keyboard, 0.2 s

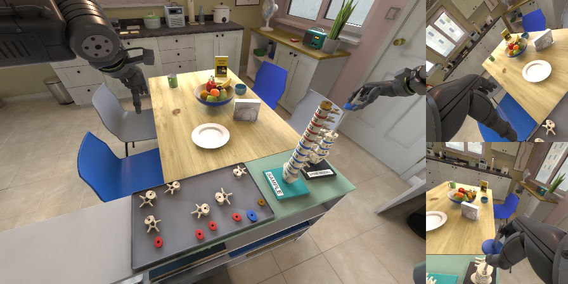R 489 319 515, -44 90 4, 10 1 99, 18, tips 12 18 104, 13 60 105, 5 37 56, -8 35 50, -18 34 46. L -189 230 398, 0 100 0, 14 0 -99, 81, tips 13 10 103, 18 -89 104, 3 -90 105, -11 -90 102, -24 -88 86. Base. Head -8 44. Camera 664, 0 70 72, 100 0 0

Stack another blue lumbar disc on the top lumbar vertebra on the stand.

R> f43 x15
